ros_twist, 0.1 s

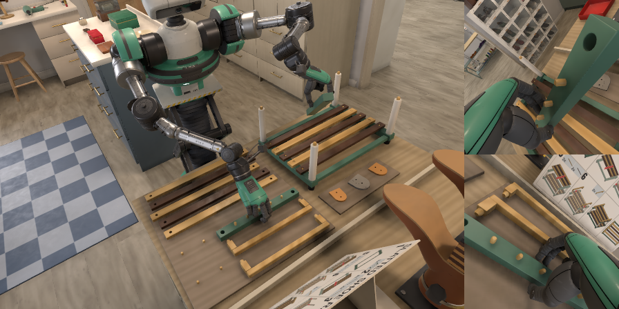R 685 -3 28, 1 0 -100, 99 13 1, 41, tips 15 19 124, 24 75 126, 6 74 125, -10 40 66, -22 39 60. L 549 301 267, -1 0 -100, -31 -95 1, 25, tips 16 -27 124, 24 -66 125, 6 -67 126, -10 -43 56, -22 -42 50. Base. Camera 1282 -270 839, -72 24 -65, 40 91 -11

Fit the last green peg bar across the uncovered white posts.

right_twist: {linear: {x: 0.000, y: 0.000, z: 0.000}, angular: {x: 0.00, y: 0.00, z: 0.00}}
right_gripper: {position: 0.038}
right_thumb: {thumb_x: 0.000, thumb_y: 0.024, thumb_z: 0.000}
right_index: {index_x: 0.000, index_y: -0.030, index_z: 0.000}
right_middle: {middle_x: 0.000, middle_y: -0.020, middle_z: 0.000}
right_ring: {ring_x: 0.000, ring_y: 0.000, ring_z: 0.000}
right_little: {little_x: 0.000, little_y: 0.000, little_z: 0.000}
left_twist: {linear: {x: 0.000, y: 0.000, z: 0.000}, angular: {x: 0.00, y: 0.00, z: 0.00}}
left_gripper: {position: 0.010}
left_thumb: {thumb_x: 0.000, thumb_y: 0.000, thumb_z: 0.000}
left_index: {index_x: 0.000, index_y: 0.000, index_z: 0.000}
left_middle: {middle_x: 0.000, middle_y: 0.000, middle_z: 0.000}
left_ring: {ring_x: 0.000, ring_y: 0.000, ring_z: 0.000}
left_little: {little_x: 0.000, little_y: 0.000, little_z: 0.000}
cmd_vel: {linear: {x: 0.000, y: 0.000}, angular: {z: 0.00}}
